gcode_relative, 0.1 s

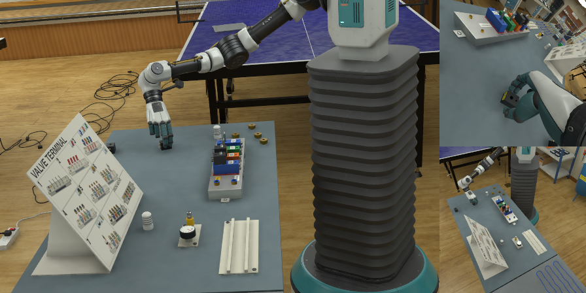R 450 -534 27, 0 0 -100, 65 76 0, 42, tips 15 19 124, 24 75 125, 6 76 125, -10 40 66, -22 39 60. Base. Camera 2030 822 795, -76 -54 -36, -55 83 -9

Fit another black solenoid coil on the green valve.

G91 G1 X0.0 Y0.0 Z0.0 A0.0 B0.0 C0.0 S29.1
M100 (thumb) -0.1 6.1 0.0
M100 (index) 0.0 -5.5 0.0
M100 (middle) 0.0 -6.0 0.0
